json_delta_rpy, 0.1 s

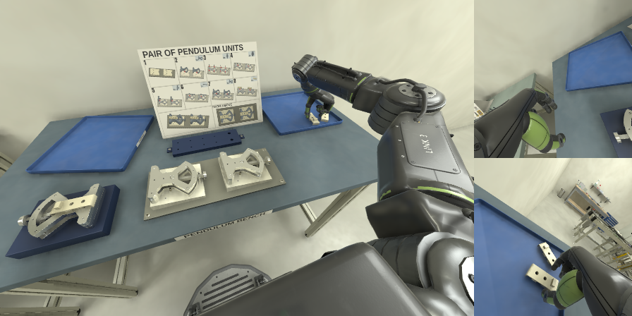R 549 -536 35, 0 -5 -100, -18 -98 5, 26, tips 15 19 124, 15 75 125, 6 44 75, -10 40 66, -22 39 60. L 420 479 179, 0 0 -100, -96 -26 0, 49, tips 15 -14 124, 24 -79 126, 6 -79 125, -10 -40 66, -22 -39 59. Base. Camera 97 -26 407, 64 -22 -74, -33 -94 0

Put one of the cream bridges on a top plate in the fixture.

{"right": {"position": {"x": -0.6, "y": -0.2, "z": -3.8}}}
